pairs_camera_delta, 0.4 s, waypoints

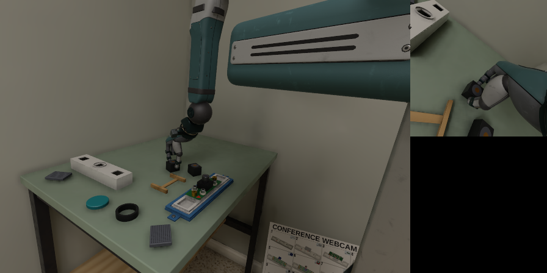R -118 97 765, -9 96 25, -62 -25 74, 21, tips 15 22 124, 15 71 125, 6 44 63. Base. Camera 1133, 8 -96 -26

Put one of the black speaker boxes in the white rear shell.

position x=+0 y=+0 z=+0 rotation rx=+0.0 ry=-0.1 rz=+0.0 grip=+5 thumb thumb_x=+0 thumb_y=-2 thumb_z=+0 index index_x=+0 index_y=+4 index_z=+0 middle middle_x=+0 middle_y=+0 middle_z=+6 | base forward=+0 left=+0 turn_left=+0.0
